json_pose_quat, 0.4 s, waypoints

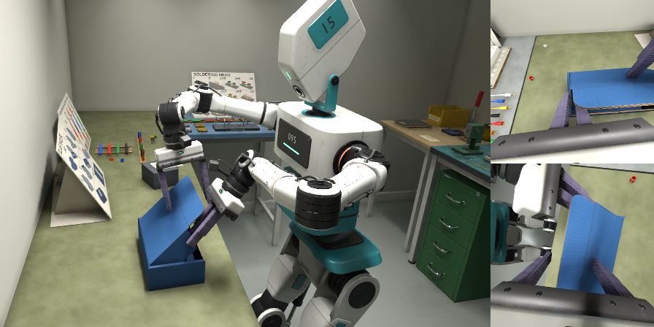R 449 -31 999, -17 14 -98, 98 -2 -17, 102. L 476 108 957, 61 -4 -79, 1 -100 5, 13. Base. Camera 732 1060 1564, -36 -86 -36, -93 36 6
{"right": {"position": [0.449, -0.031, 0.999], "rotation": [0.110, -0.713, -0.692, 0.011], "gripper": 0.102}, "left": {"position": [0.476, 0.108, 0.957], "rotation": [0.023, 0.946, 0.010, 0.323], "gripper": 0.013}, "base": [0.000, 0.000, 0.000]}

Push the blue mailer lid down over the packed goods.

{"right": {"position": [0.449, -0.031, 0.998], "rotation": [0.111, -0.713, -0.692, 0.011]}, "left": {"position": [0.463, 0.136, 0.996], "rotation": [0.028, 0.959, 0.008, 0.282]}}
